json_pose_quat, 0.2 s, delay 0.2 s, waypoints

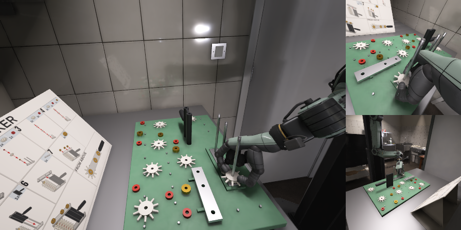R 474 146 39, 28 22 -93, 62 -78 0, 17, tips 22 31 129, 23 79 131, 8 54 76, -14 51 67. Base. Camera 631 481 422, 2 -89 -46, -100 0 -4
{"arm": {"position": [0.474, 0.146, 0.039], "rotation": [0.060, -0.929, -0.324, -0.171], "gripper": 0.017, "thumb": [0.022, 0.031, 0.129], "index": [0.023, 0.079, 0.131], "middle": [0.008, 0.054, 0.076], "ring": [-0.014, 0.051, 0.067]}, "base": [0.000, 0.000, 0.000]}

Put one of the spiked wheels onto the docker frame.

{"arm": {"position": [0.474, 0.146, 0.043], "rotation": [0.060, -0.929, -0.322, -0.175], "gripper": 0.018, "thumb": [0.022, 0.030, 0.129], "index": [0.023, 0.080, 0.131]}}
